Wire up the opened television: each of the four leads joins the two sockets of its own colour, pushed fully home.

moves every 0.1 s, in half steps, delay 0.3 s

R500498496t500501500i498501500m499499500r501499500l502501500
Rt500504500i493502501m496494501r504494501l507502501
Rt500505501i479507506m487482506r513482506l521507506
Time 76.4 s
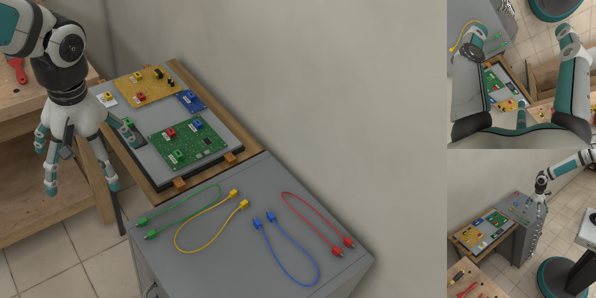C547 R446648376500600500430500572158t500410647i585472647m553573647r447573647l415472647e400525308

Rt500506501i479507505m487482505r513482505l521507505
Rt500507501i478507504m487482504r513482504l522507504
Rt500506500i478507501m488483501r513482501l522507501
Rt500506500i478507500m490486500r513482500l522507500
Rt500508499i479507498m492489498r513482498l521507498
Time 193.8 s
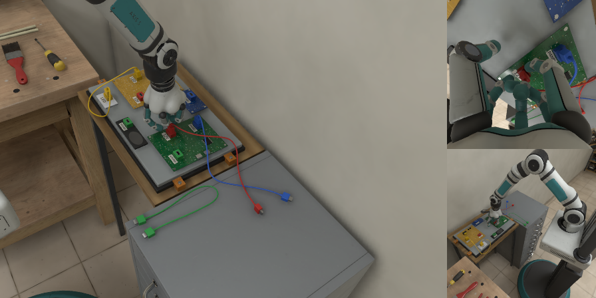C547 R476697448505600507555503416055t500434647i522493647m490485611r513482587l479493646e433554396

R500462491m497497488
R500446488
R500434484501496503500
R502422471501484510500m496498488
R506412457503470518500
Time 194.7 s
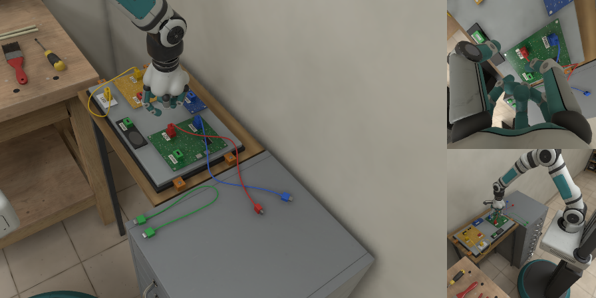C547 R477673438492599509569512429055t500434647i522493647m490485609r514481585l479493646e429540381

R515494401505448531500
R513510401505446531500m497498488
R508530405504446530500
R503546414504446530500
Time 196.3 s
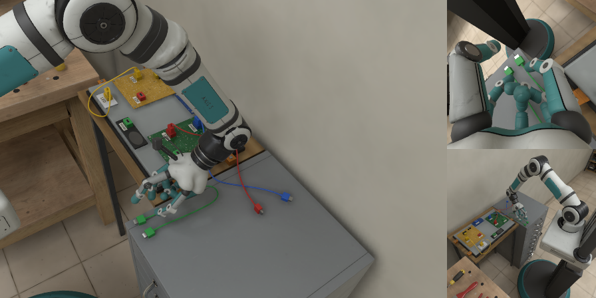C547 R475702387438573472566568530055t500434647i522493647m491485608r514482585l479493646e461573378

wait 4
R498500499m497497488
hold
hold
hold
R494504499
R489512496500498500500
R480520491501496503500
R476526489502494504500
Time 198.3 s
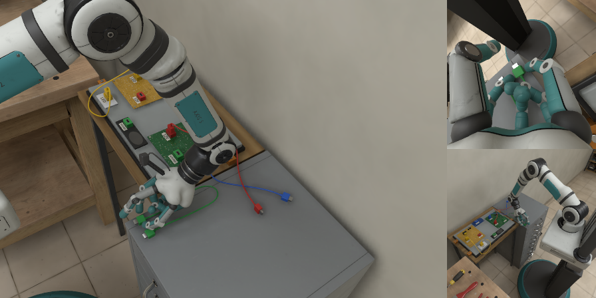C547 R468711384437572470564569534055t500434647i522493647m491485607r514482584l479493646e462577380

hold
R499498497l498501501
R499496497l498501500
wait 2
Rl500499500
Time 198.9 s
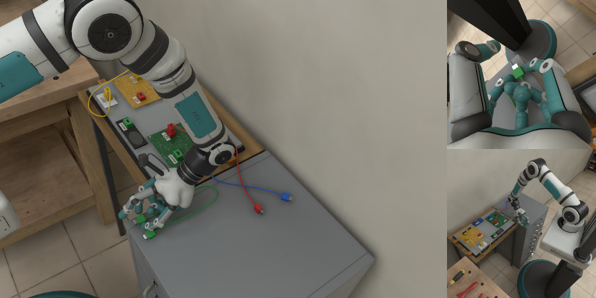C547 R468711384437572470564569534055t500434647i522493647m491485607r514482584l478494647e462577380

Rl501499500
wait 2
Ri491503500l509503500
Ri489504498l512504498
Ri488504496l513504496
Ri485505493l515505493
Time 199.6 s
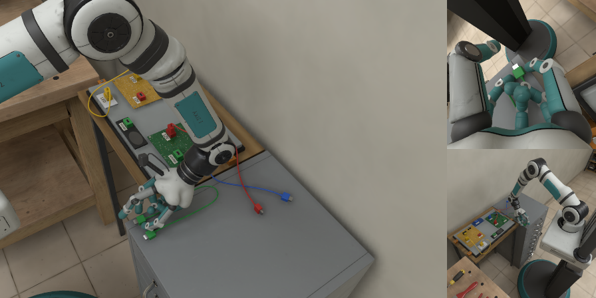C547 R468711384437572471564569534055t500434647i520493647m491485607r514482584l480493647e462577380

Ri484504492l516505491
hold
Ri485502492
hold
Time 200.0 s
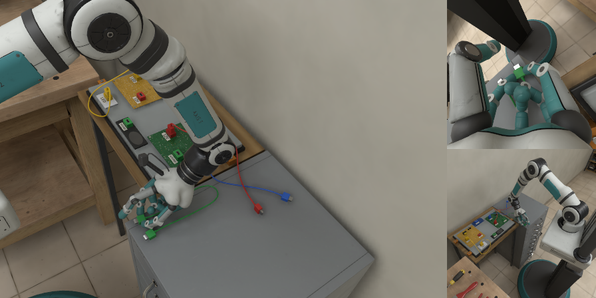C547 R468711384437572470564569534055t500434647i515497647m491485607r514482584l485496647e462577380

hold
R501486503501500498500
R501468505502500497500
R502448508505498491500
R506436513507498483500
R512426528509496475500
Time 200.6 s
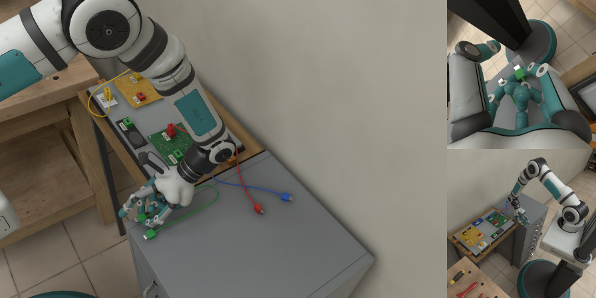C547 R468708385438573471564569534055t500434647i515498647m491485607r514482584l484498647e461574380

R518424540512494470500
R526434556515494465500
R531450566517494466500
R535468575519492467500
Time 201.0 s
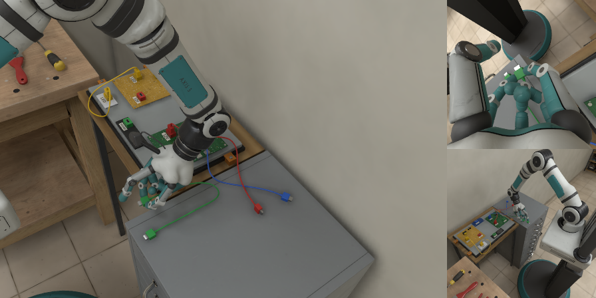C547 R471693391453584475574554541055t500434647i515498647m491485607r514482584l484498647e450556378

R540480580518492469500
R541486581517494470500
R541490581519494471500
R539496582519494474500
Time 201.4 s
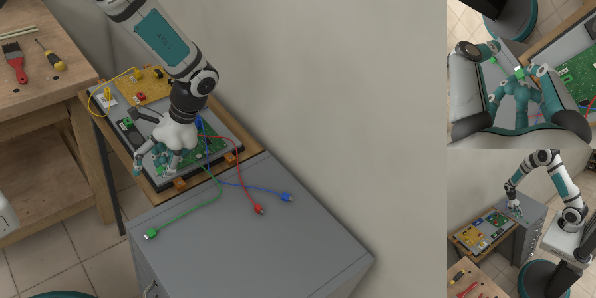C547 R480686407477596485582528550055t500434647i515498647m491485607r514482584l484498647e441547379

R536504578517496478500
R529518562513498485500
R517530542509498492500
R505534519505498496500
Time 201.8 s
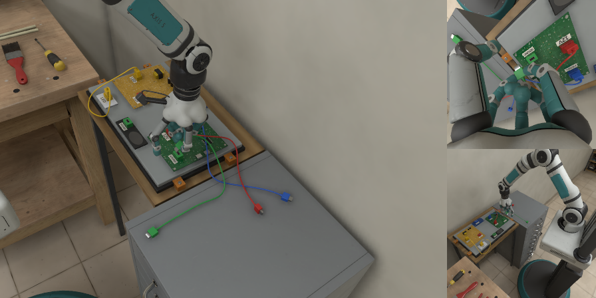C547 R489685426496600497583505556055t500434647i515498647m491485607r514482584l484498647e438548384

R498528503501498498500
R497514498
R498504496
hold
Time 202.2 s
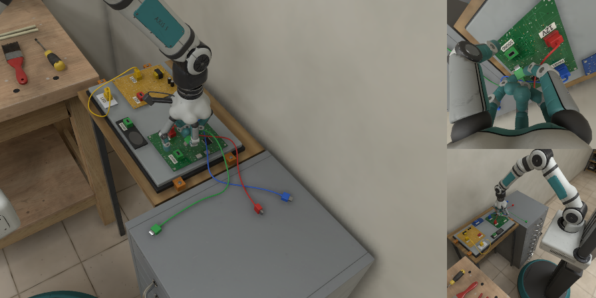C547 R491692432500600500582500557055t500434647i515498647m491485607r514482584l484498647e440553388

hold
hold
hold
hold
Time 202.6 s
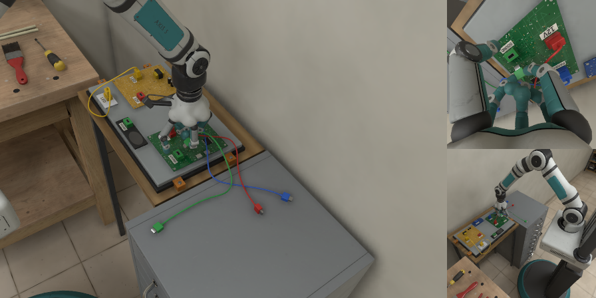C547 R491693432500600500582500557055t500434647i515498647m491485607r514482584l484498647e440553388

hold
hold
hold
hold
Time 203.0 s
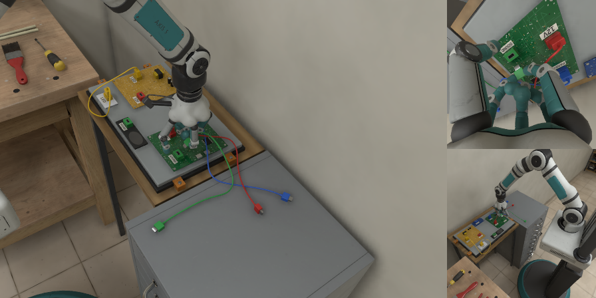C547 R491693432500600500582500557055t500434647i515498647m491485607r514482584l484498647e440553388

hold
R498506496503500495500
R494514494506502490500
R489516491507502488500
R487514490506500490500
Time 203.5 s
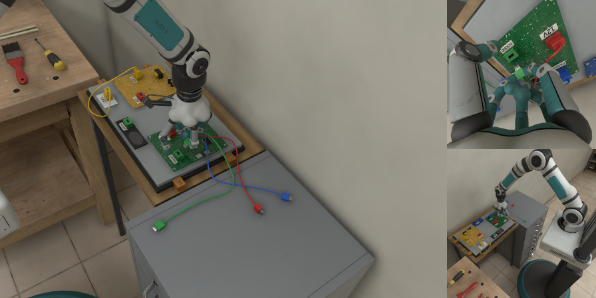C547 R491693432502600501582498557055t500434647i515498647m491485607r514482584l484498647e440553388

R485506489504500493500
R485498489
R485494487
R485494487
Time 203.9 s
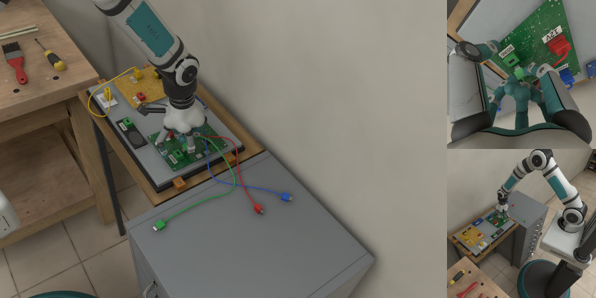C547 R489697431508600505582490556055t500434647i515498647m491485607r514482584l484498647e439551388

R483496486
R485498489
hold
R498498496
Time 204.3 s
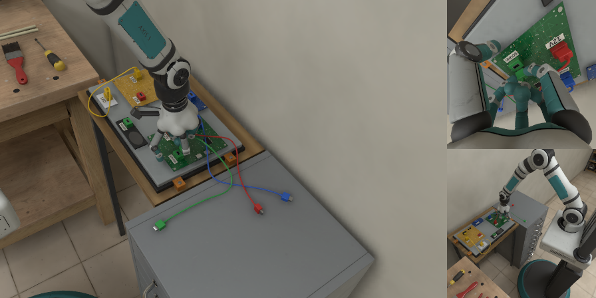C547 R486696429509599505582489556055t500434647i515498647m491485607r514482584l485499647e437549387

R501494498
R503490499
R499486497503500499500
R494484494506502494500
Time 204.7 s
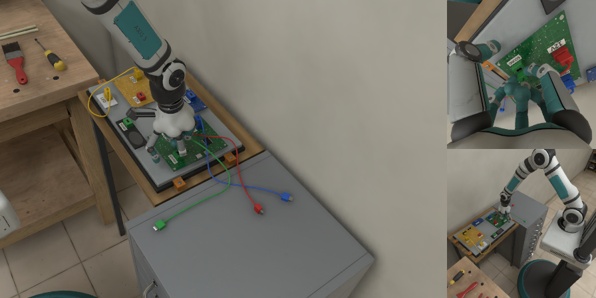C547 R485696428509599505582490556055t500434647i515498647m491485607r514481584l485500647e437548386

R489488491507504488500
R483496490507502488500
R483502493507502492500
R490502494505502496500
